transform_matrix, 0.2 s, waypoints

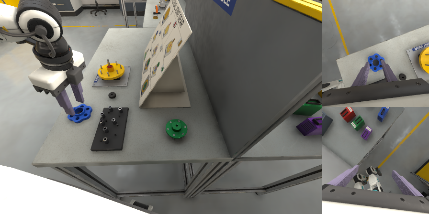R 310 -340 230, 0 0 -100, -64 -77 0, 128. L 356 372 51, -2 25 -97, 100 8 0, 45. Base. Head 15 49. Camera 145 21 387, 63 17 -76, 27 -96 0
right matrix: 0.767 -0.641 0.003 0.310 -0.641 -0.767 0.000 -0.340 0.002 -0.002 -1.000 0.230; gripper: 0.128
left matrix: -0.077 0.997 -0.019 0.356 0.966 0.080 0.245 0.372 0.246 0.001 -0.969 0.051; gripper: 0.045
base: 0.000 0.000 0.000
head: 0.269 0.862

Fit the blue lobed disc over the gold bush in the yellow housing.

right matrix: 0.767 -0.641 0.003 0.310 -0.641 -0.767 0.000 -0.340 0.002 -0.002 -1.000 0.229
left matrix: -0.077 0.997 -0.019 0.357 0.966 0.080 0.245 0.374 0.246 0.000 -0.969 0.040; gripper: 0.052
